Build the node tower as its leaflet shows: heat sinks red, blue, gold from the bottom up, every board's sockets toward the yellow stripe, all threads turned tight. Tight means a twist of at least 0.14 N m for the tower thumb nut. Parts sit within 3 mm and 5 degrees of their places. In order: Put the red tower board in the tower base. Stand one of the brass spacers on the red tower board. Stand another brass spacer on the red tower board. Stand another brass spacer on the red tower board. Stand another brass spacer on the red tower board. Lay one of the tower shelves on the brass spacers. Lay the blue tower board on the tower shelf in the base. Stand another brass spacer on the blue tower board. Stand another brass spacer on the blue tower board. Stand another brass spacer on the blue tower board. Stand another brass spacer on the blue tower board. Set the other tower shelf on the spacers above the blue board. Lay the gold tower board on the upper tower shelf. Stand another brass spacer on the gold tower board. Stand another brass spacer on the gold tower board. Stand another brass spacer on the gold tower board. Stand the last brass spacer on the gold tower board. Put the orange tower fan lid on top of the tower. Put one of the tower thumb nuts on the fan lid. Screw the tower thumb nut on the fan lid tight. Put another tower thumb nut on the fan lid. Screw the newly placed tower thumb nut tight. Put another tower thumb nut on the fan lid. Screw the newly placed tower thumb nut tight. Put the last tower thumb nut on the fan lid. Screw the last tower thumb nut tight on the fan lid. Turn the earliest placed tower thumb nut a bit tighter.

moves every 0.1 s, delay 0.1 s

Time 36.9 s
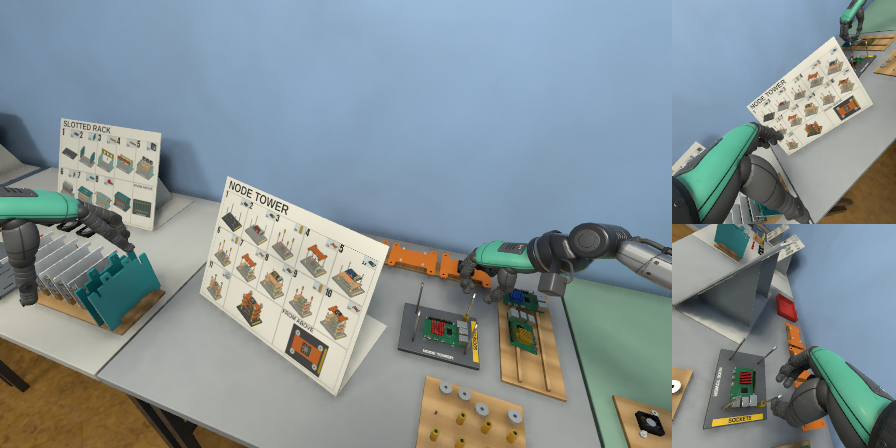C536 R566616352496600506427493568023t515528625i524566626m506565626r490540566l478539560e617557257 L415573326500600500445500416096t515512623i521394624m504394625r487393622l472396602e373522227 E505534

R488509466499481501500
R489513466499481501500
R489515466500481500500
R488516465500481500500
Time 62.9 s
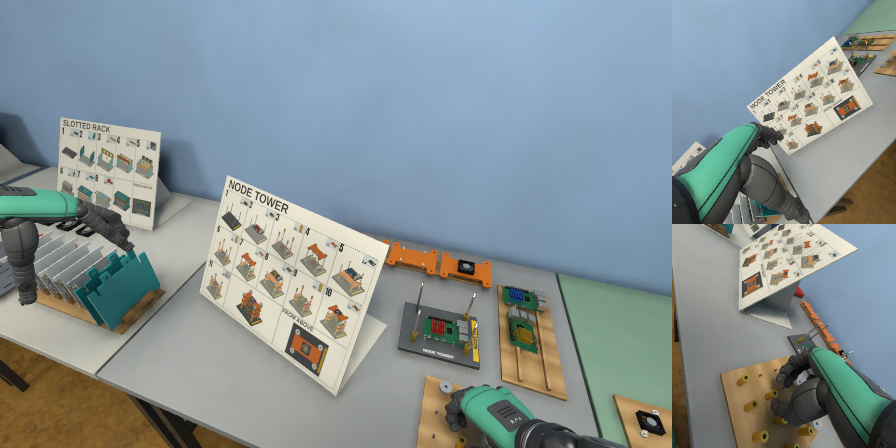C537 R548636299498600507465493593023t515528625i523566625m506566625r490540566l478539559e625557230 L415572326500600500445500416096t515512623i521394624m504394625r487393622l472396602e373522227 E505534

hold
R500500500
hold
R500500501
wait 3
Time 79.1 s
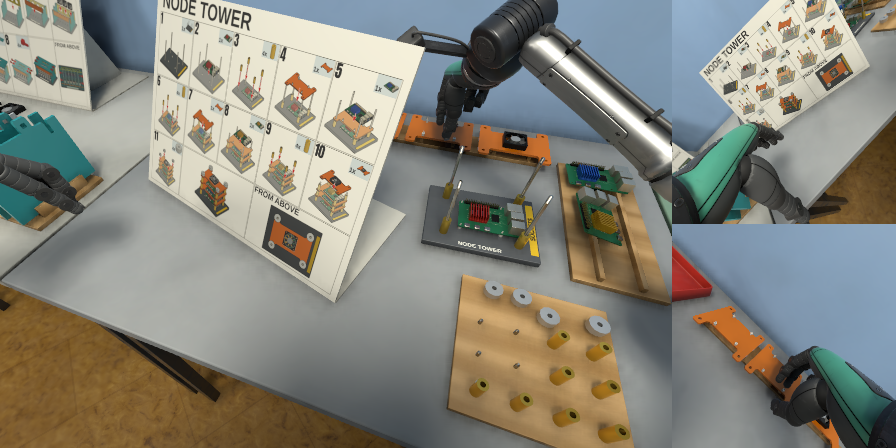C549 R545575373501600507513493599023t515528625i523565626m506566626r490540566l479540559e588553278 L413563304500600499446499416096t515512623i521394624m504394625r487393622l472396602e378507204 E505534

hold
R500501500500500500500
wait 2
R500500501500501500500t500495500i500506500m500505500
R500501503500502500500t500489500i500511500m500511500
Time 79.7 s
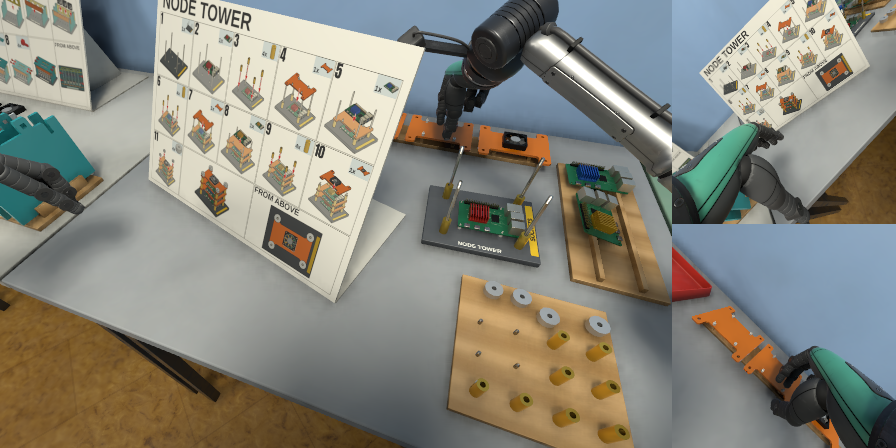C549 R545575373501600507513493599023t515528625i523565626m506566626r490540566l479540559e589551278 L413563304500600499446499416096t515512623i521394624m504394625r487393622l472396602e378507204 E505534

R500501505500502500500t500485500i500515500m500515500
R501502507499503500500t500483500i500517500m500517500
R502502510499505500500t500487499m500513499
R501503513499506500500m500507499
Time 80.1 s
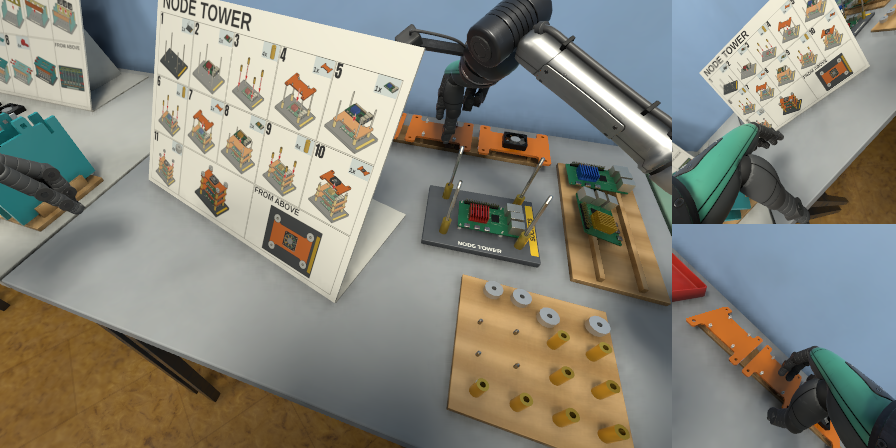C549 R545576375501600506517493598053t515513625i524581626m506581626r490540566l479540559e587551279 L413563304500600499446499416096t515512623i521394624m504394625r487393622l472396602e378507204 E505534

R501503515499507500500
R501504515499507500500i500501500
R502505514499506500500
R502505513499506500500
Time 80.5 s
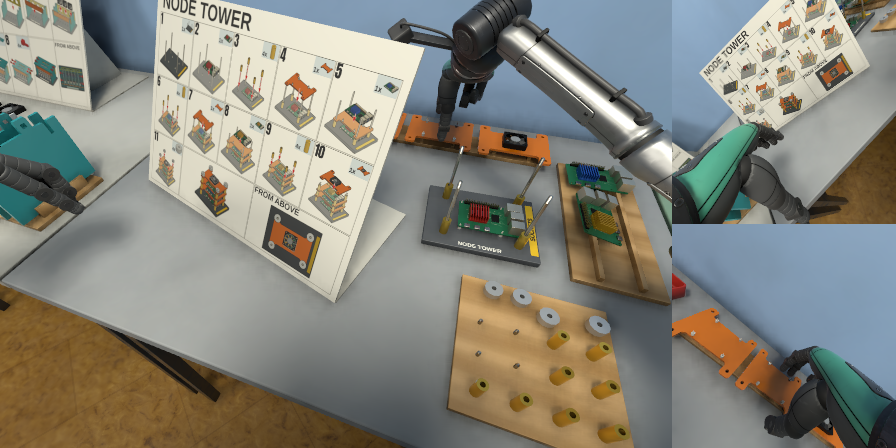C549 R545578381502600504526495596067t515506624i524588626m506588625r490540566l479540559e581549283 L413563304500600499446499416096t515512623i521394624m504394625r487393622l472396602e378507204 E505534

R502506510499505500500
R501506507500504500500
R500506504
R500506501
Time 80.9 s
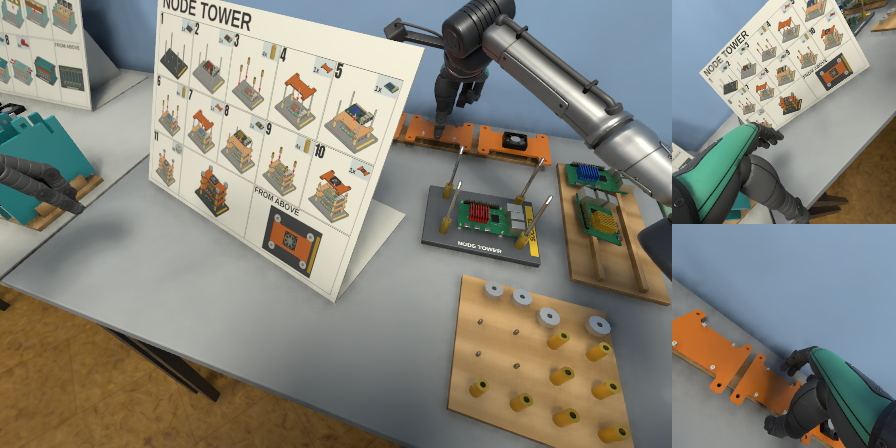C549 R546580386502600503533497594068t515505624i524588626m506588625r490540566l479540559e575547285 L413563304500600499446499416096t515512623i521394624m504394625r487393622l472396602e378507204 E505534

R500505500
hold
hold
hold
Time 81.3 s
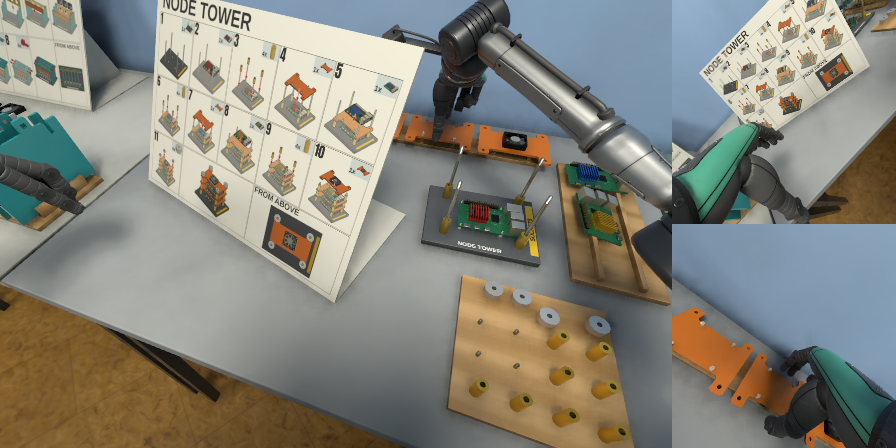C549 R546582386502600503534496594068t515505624i524588626m506588625r490540566l479540559e574548285 L413563304500600499446499416096t515512623i521394624m504394625r487393622l472396602e378507204 E505534

hold
R500500499
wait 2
R503499502
R505501504499499501500
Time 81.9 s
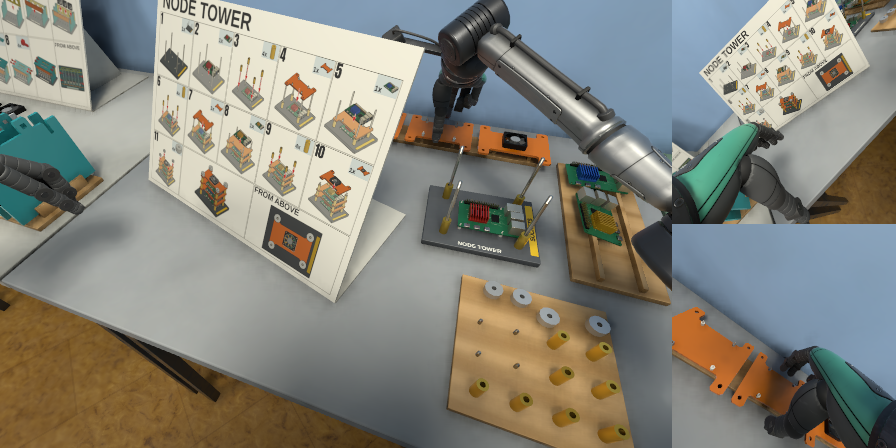C549 R546582386502600503534496594068t515505624i524588626m506588625r490540566l479540559e574548285 L413563304500600499446499416096t515512623i521394624m504394625r487393622l472396602e378507204 E505534

R504506504
R502510502
R501511500
R500509500
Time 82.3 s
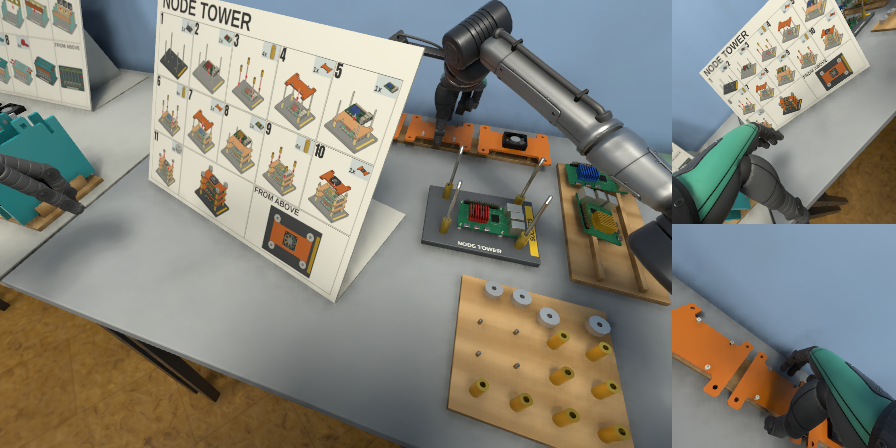C549 R547585388501600502533498594068t515505624i524588626m506588625r490540566l479540559e574548285 L413563304500600499446499416096t515512623i521394624m504394625r487393622l472396602e378507204 E505534

R500505500
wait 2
Rt500504500i500499499m500497500
Rt500506500i500496499m500495500
Rt500506500i500495500m500495500
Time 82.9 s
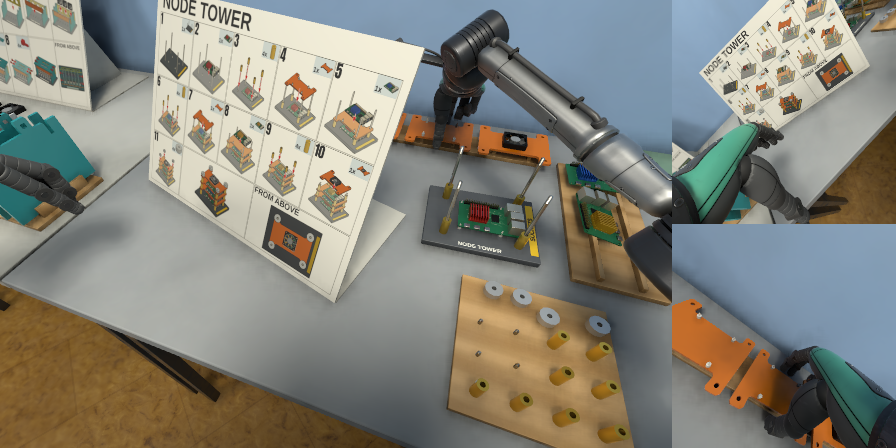C549 R547587388501600502533498594067t515506624i524588625m506588625r490540566l479540559e574549285 L413563304500600499446499416096t515512623i521394624m504394625r487393622l472396602e378507204 E505534

Rt500506500i500494500m500495500
Ri500494500m500495500
Rt500504500i500495500m500495500
Rt500503500i500499500m500499500
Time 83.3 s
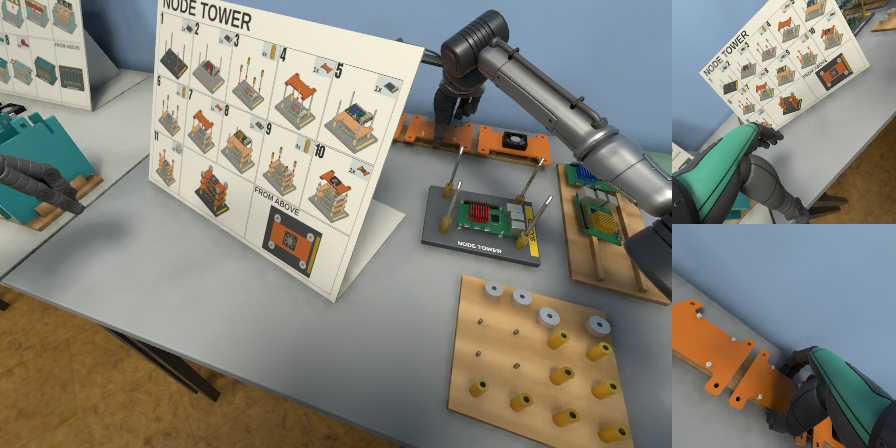C549 R548587388501600502533498594055t515512624i524581625m506582625r490540566l479540559e574549285 L413563304500600499446499416096t515512623i521394624m504394625r487393622l472396602e378507204 E505534

Rt500508500i500498500m500499500r500501498l500500498
Rt501511499i500497500m500498499r500500497
Rm500497499r500500497l501500497
Ri499495500m500495499r500500497
Rm500494499r500500497l501501498
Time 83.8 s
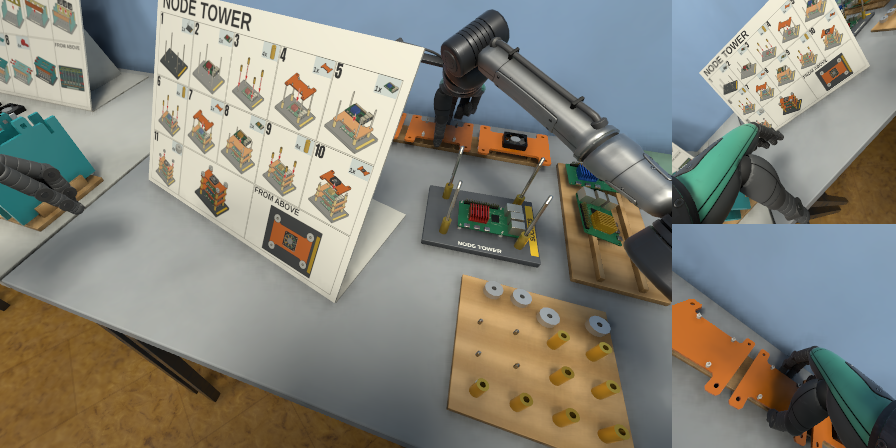C549 R548587388501600502533498594053t515513624i524582625m506582625r490540564l479540558e574549285 L413563304500600499446499416096t515512623i521394624m504394625r487393622l472396602e378507204 E505534

Ri499494499r500500497l500500498
Rr500500497l500500498
hold
Rt500510499i500495500r500501497l500501498
hold
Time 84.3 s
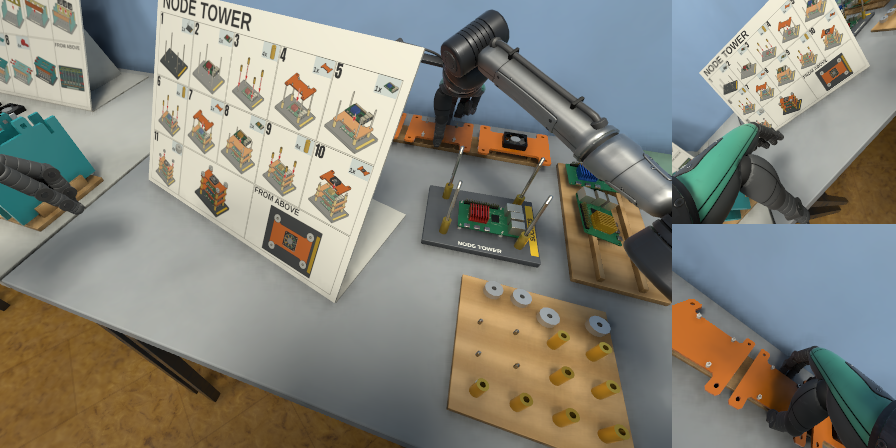C549 R548587388501600502533498594053t515513624i523581625m506581625r490540559l479540554e574549285 L413563304500600499446499416096t515512623i521394624m504394625r487393622l472396602e378507204 E505534

R500496500
R500492500r500501499l500501498
R500487499
R500483499
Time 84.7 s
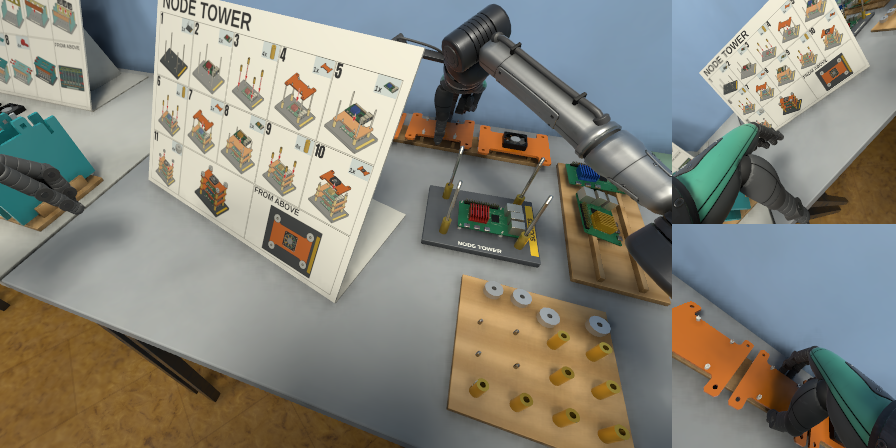C549 R547585388501600502533498594053t515513624i524581625m506581625r490541557l478541552e573548285 L413563304500600499446499416096t515512623i521394624m504394625r487393622l472396602e378507204 E505534

R500484500r500501499
R500489500
hold
hold
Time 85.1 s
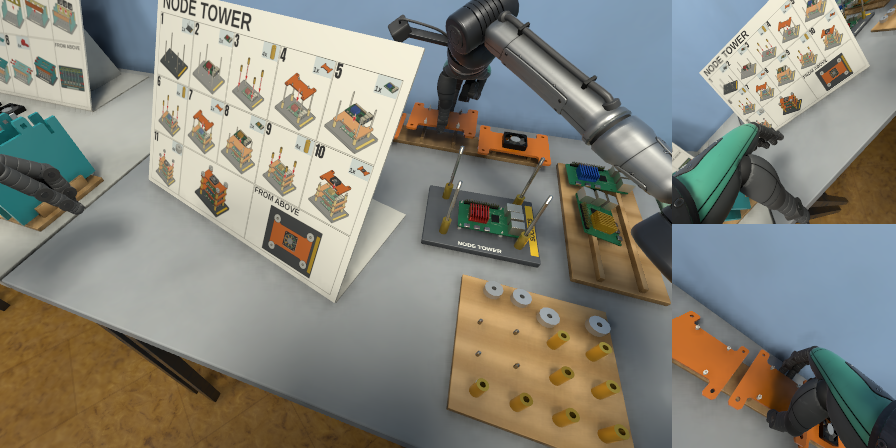C549 R548579388501600502533497594053t515513624i524581625m506581625r490542556l478542551e574546286 L413563304500600499446499416096t515512623i521394624m504394625r487393622l472396602e378507204 E505534

hold
R501496494e509499497
R502492486
R504485475500499500500
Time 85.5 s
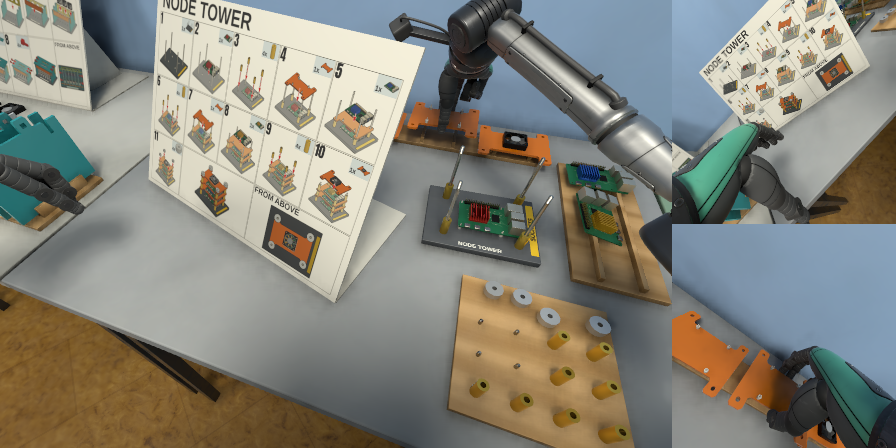C549 R548578386501600502533497594053t515513624i524581625m506581625r490542556l478542551e575546285 L413563304500600499446499416096t515512623i521394624m504394625r487393622l472396602e379507204 E505534

R506481465
R507476457500498500500
R507474453
R508473451500499501500e533499480
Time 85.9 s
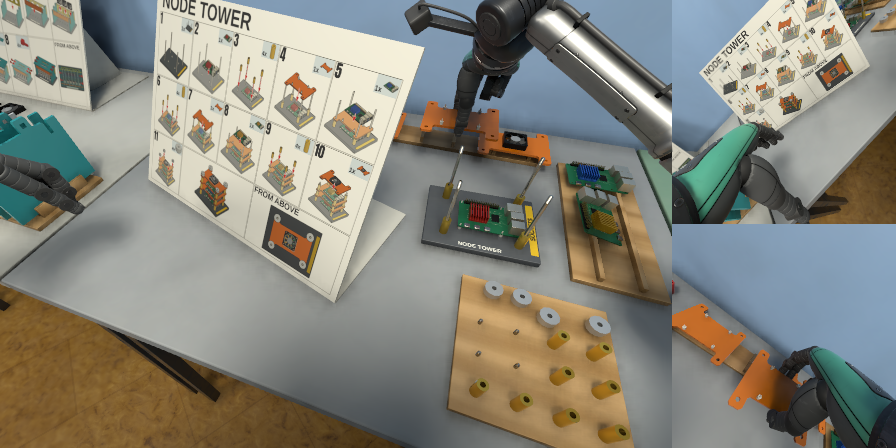C549 R550570370501600503531497595053t515513624i524581625m506581625r490542556l478542551e588549280 L413563304500600499446499416096t515512623i521394624m504394625r487393622l472396602e378507204 E505534

R508475450499498501500e531497479
R508478449e528497478
R508483449499498500500e526499477
R508490451e525500476
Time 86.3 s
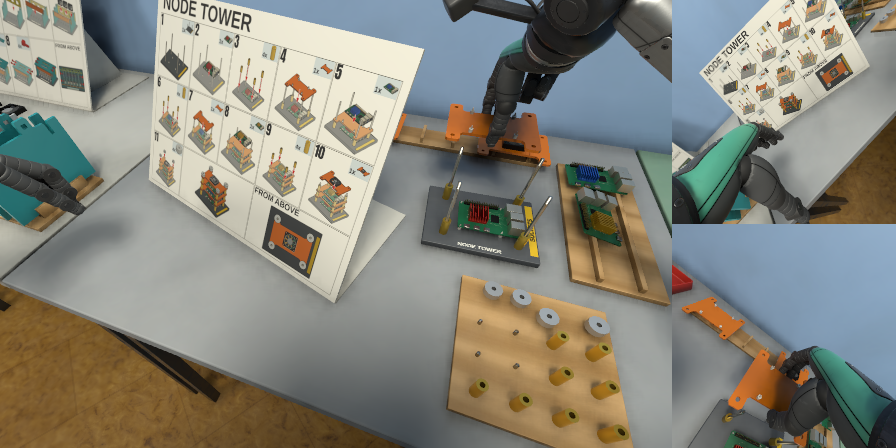C549 R553562352500600504529496596053t515513624i524581625m506581625r490542556l478542551e601549271 L413563304500600499446500416096t515512623i521394624m504394625r487393622l472396602e378507204 E505534

R507497455499499500500
R504503470499499500500
R502507485
R501506495
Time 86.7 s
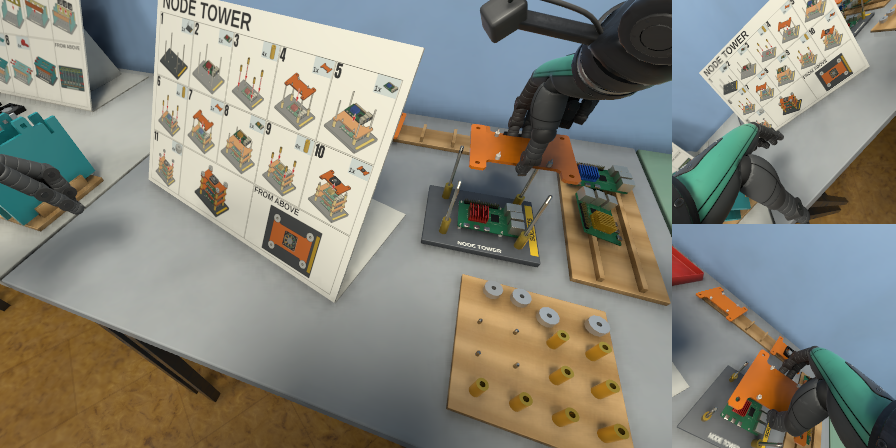C549 R556560334500600504527496596053t515513624i524581625m506581625r490542556l478542551e610549261 L413563304500600499446500416096t515512623i521394624m504394625r487393622l472396602e378507204 E505534

R500502499
hold
hold
R495500499499500501500
R490501498498500502500
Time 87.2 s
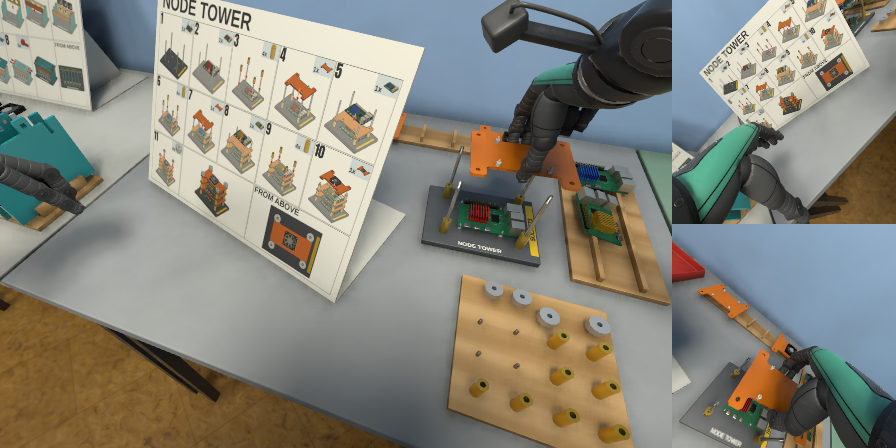C549 R556561333500600503527497596053t515513624i524581625m506581625r490542556l478542551e611550260 L413563304500600499446499416096t515512623i521394624m504394625r487393622l472396602e378507204 E505534

R489503498
R492504499499500501500
R495503499
hold
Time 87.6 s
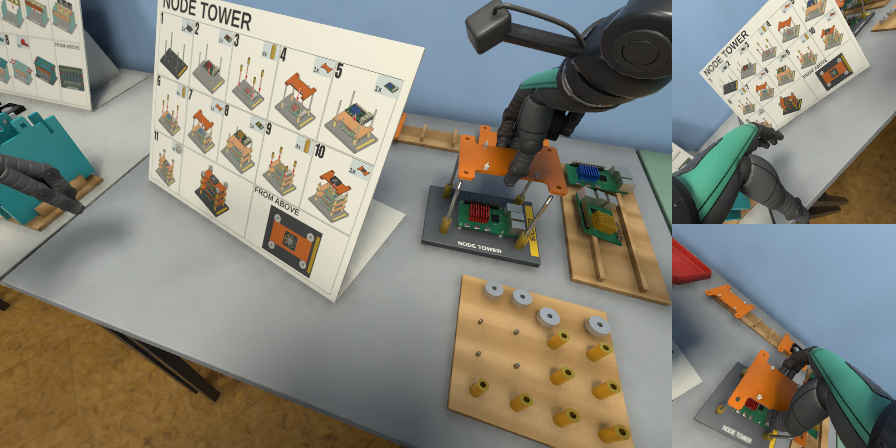C549 R552563332498600501527500596053t515513624i524581625m506581625r490542556l478542551e609551261 L413563304500600499446499416096t515512623i521394624m504394625r487393622l472396602e379507204 E505534

hold
hold
R500502499500499500500
R500505499
R501506499
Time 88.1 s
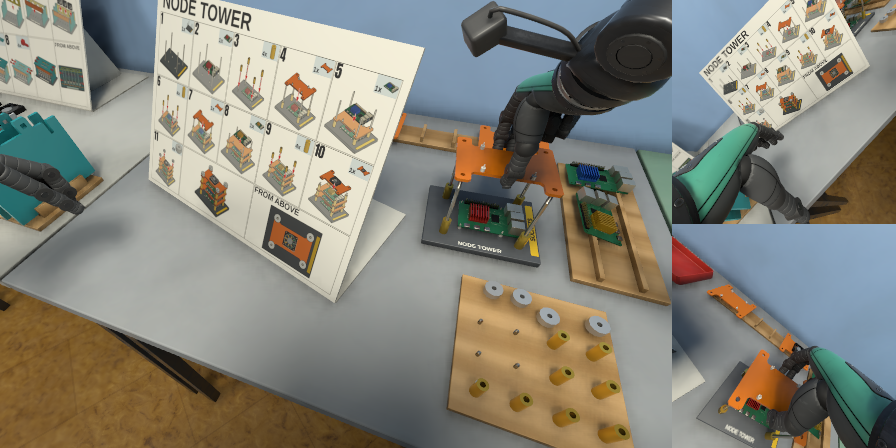C549 R552563332498600501527500596053t515513624i524581625m506581625r490542556l478542551e609551261 L413563304500600499446499416096t515512623i521394624m504394625r487393622l472396602e378507204 E505534

R501505500
R500502500501500500500
hold
R500500500
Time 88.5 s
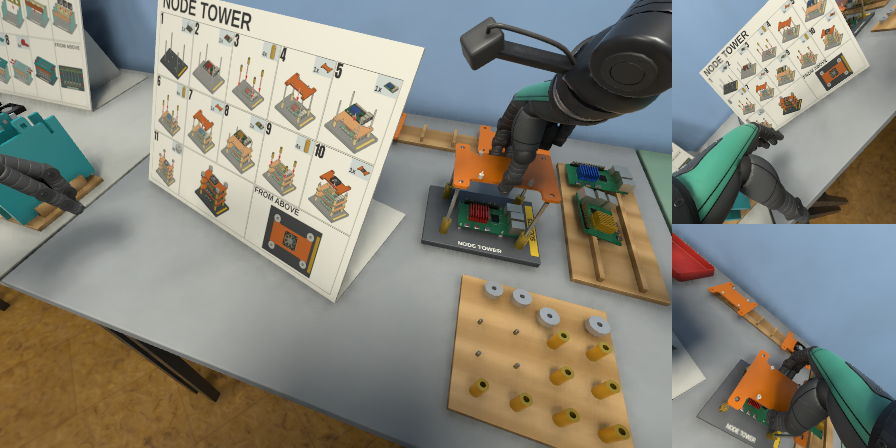C549 R552565332498600501527500596053t515513624i524581625m506581625r490542556l478542551e610552260 L413563304500600499446499416096t515512623i521394624m504394625r487393622l472396602e378507204 E505534

hold
hold
R500501500500500501500
R500503500
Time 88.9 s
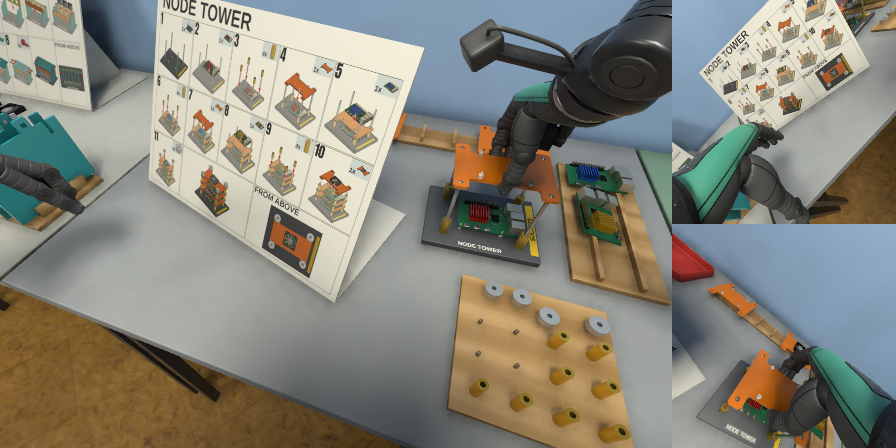C549 R552566332498600501527499596053t515513624i524581625m506581625r490542556l478542551e610552260 L413563304500600499446499416096t515512623i521394624m504394625r487393622l472396602e378507204 E505534

R501504500
R502503501
R501502501
R499501501m500497500r499501500
